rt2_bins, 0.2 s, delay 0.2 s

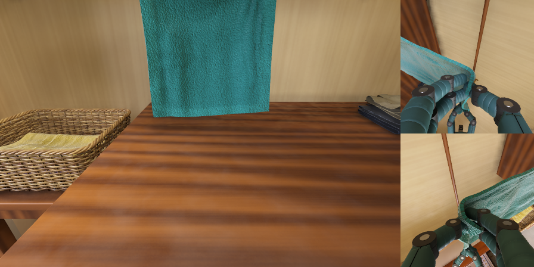R 574 -101 1213, 70 60 -39, -49 -1 -87, 0, tips 0 -5 146, 12 4 147, -12 7 149. L 568 97 1225, 69 -62 -38, 48 0 87, 0, tips 0 3 146, 12 -8 147, -12 -5 146. Base. Head 0 24. Camera 190 0 959, 91 0 -41, 0 -100 0

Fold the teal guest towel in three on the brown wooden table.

0 129 128 118 127 130 128 255 128 128 128 128 128 128 128 128 128 129 128 120 130 130 128 255 128 128 128 128 128 128 128 128 128 128 128 128 128 128
